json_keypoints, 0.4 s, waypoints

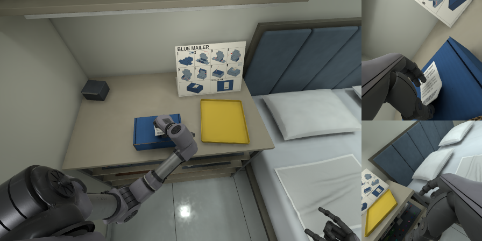R 541 -245 972, 3 91 -41, 98 -11 -18, 57, tips 15 -3 124, 25 95 126, 5 43 74, -11 40 66, -27 37 60. L 396 412 899, -26 35 -90, -43 -88 -21, 46, tips 14 -10 123, 23 -72 125, 5 -71 125, -11 -40 66, -27 -37 59. Base. Head 49 57. Camera 206 52 1589, 36 41 -84, 75 -66 0
{"right": {"points": [538.0, -354.1, 1021.1, 503.5, -240.7, 978.4, 578.7, -248.9, 964.9], "thumb": [14.8, -2.7, 124.2], "index": [24.9, 94.9, 125.7], "middle": [5.0, 43.3, 73.7], "ring": [-11.3, 40.0, 65.8], "little": [-27.0, 37.3, 59.6]}, "left": {"points": [426.9, 370.5, 1007.3, 382.0, 383.3, 891.9, 410.6, 441.2, 906.1], "thumb": [14.5, -10.3, 123.1], "index": [22.7, -71.7, 124.9], "middle": [5.0, -71.1, 124.8], "ring": [-11.3, -40.4, 65.8], "little": [-27.0, -37.2, 59.1]}, "base": [0.0, 0.0, 0.000], "head": [0.849, 0.999]}

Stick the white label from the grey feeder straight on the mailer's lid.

{"right": {"points": [537.7, -354.3, 1021.2, 503.3, -240.9, 978.4, 578.4, -249.2, 965.0], "thumb": [14.9, -3.3, 124.2], "index": [24.7, 94.4, 125.6], "middle": [5.0, 43.3, 73.8], "ring": [-11.3, 40.0, 65.9], "little": [-27.0, 37.3, 59.4]}, "left": {"points": [419.3, 408.1, 1013.3, 384.3, 390.5, 895.6, 408.2, 448.7, 896.6], "thumb": [16.2, -14.6, 124.9], "index": [22.5, -71.4, 125.0], "ring": [-11.5, -40.4, 65.9], "little": [-27.4, -37.2, 58.5]}, "base": [0.0, -0.1, 0.000], "head": [0.846, 1.000]}
